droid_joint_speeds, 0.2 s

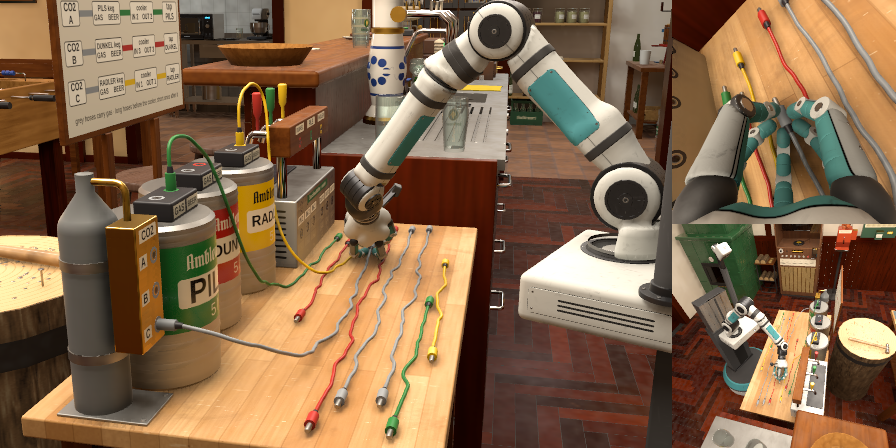R joints -10 35 110 -73 47 -48, 635 -78 22, 33 -65 -69, -31 62 -73, 21, tips 0 -21 146, 18 -6 145, 12 13 145, -11 13 144, -17 -6 145. Torso joints 513. Base. Camera -281 1355 547, 56 -79 -27, -82 -58 0

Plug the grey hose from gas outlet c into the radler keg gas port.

[0.00, 0.00, 0.01, 0.00, 0.00, 0.00, 1.00, 0.000, 0.044, -0.023, -0.058, 0.018, -0.033, -0.035, -0.049, -0.034, 0.034, -0.049, -0.034, 0.058, 0.017, -0.033, 0.000, 0.000, 0.000, 0.00]
